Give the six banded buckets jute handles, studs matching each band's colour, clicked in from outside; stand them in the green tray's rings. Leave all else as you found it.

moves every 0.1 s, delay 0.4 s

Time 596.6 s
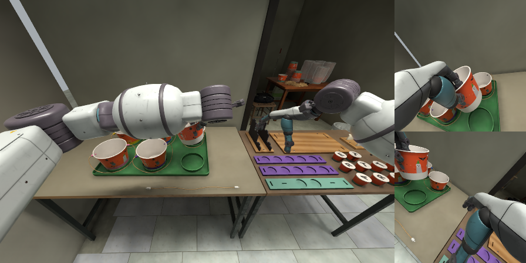C535 R586590364493600495469503595119t522473644i530643645m506643646e665568255 L504579372492595532552531421000t521448652i533428654m509432654e408543323 E500535

hold
hold
hold
Rm500499500
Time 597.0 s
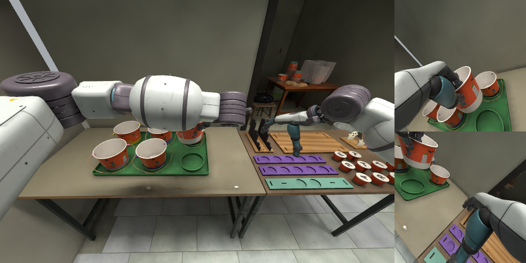C535 R592593363500600500466500594119t522473644i530643645m506644646e668566250 L505581375480593532550538422000t521448652i533428654m509432654e415531325 E500535

Rt500502501i498497502m500484502 L501500500
Rt500507504i495493505m500445494
Rt501512507i493489507m501423470
Rt502513507i494489506m502432453
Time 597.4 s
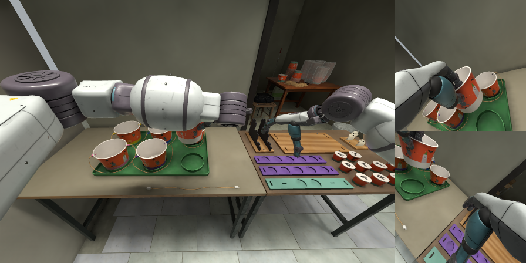C535 R592593362500600500466500594119t522473644i530643645m506643646e668566249 L505581375480593532550537422000t521448652i533428654m509432654e415531325 E500535

Rt500509504m500463455
Rt499504501m501486473
hold
Rm501499495
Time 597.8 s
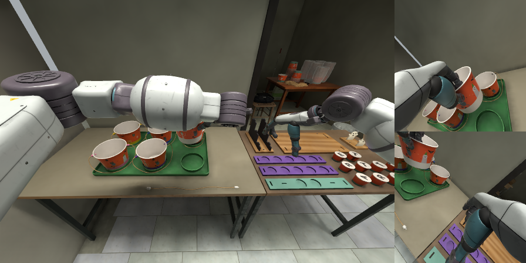C535 R592593362500600500466500594097t522482651i525632652m508568621e668566249 L505581375480593532550537422000t521448652i533428654m509432654e415531325 E500535

hold
hold
hold
hold
